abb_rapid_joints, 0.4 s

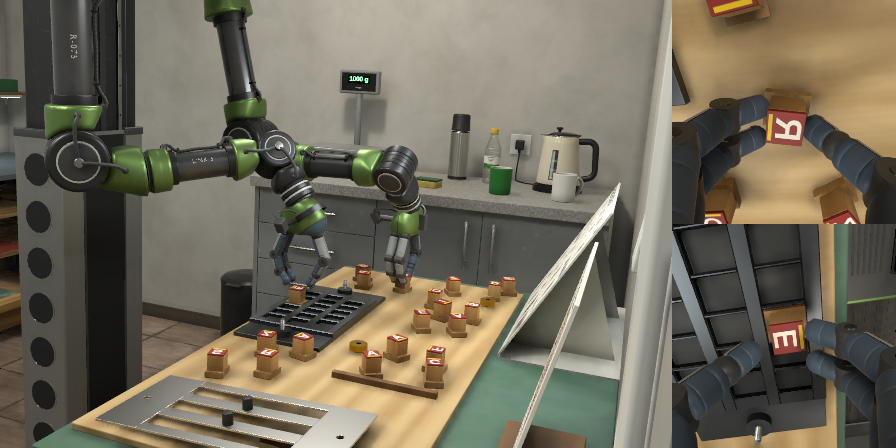R joints -45 -7 105 -28 -72 -129, 379 19 74, -3 2 -100, -100 4 3, 28, tips 0 -23 145, 12 22 147, -12 22 147. L joints -5 6 86 -38 -88 -96, 515 244 49, -1 -3 -100, 19 98 -4, 22, tips 0 20 146, 12 -18 147, -12 -18 147. Torso joints 766. Base. Camera 937 -1173 442, -37 91 -19, 92 39 5
T_ROB_R: MoveAbsJ [-45.5,-7.3,105.1,-28.2,-71.7,-128.9], vmax, fine, tool0;
T_ROB_R: g_MoveTo 28.3;
T_ROB_R: Set_thumb [0.0,-23.4,145.2];
T_ROB_R: Set_index [11.5,21.8,146.6];
T_ROB_R: Set_middle [-11.5,22.1,146.8];
T_ROB_L: MoveAbsJ [-5.3,6.3,85.9,-37.8,-88.0,-96.0], vmax, fine, tool0;
T_ROB_L: g_MoveTo 21.5;
T_ROB_L: Set_thumb [0.0,20.5,146.2];
T_ROB_L: Set_index [11.5,-18.1,147.5];
T_ROB_L: Set_middle [-11.5,-18.2,147.5];
Set_torso [766.2];
Set_base [0.0,0.0,0.0];

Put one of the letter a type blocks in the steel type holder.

T_ROB_R: MoveAbsJ [-35.0,0.6,99.6,-35.6,-84.9,-105.7], vmax, fine, tool0;
T_ROB_R: g_MoveTo 47.9;
T_ROB_R: Set_thumb [0.0,-33.1,145.2];
T_ROB_R: Set_index [11.5,31.7,146.5];
T_ROB_R: Set_middle [-11.5,32.0,146.7];
T_ROB_L: MoveAbsJ [-5.7,5.7,93.2,-37.7,-92.9,-100.7], vmax, fine, tool0;
T_ROB_L: g_MoveTo 3.8;
T_ROB_L: Set_thumb [0.0,6.2,140.0];
T_ROB_L: Set_index [11.5,-7.2,143.0];
T_ROB_L: Set_middle [-11.5,-7.0,143.2];
Set_base [0.1,0.0,0.0];
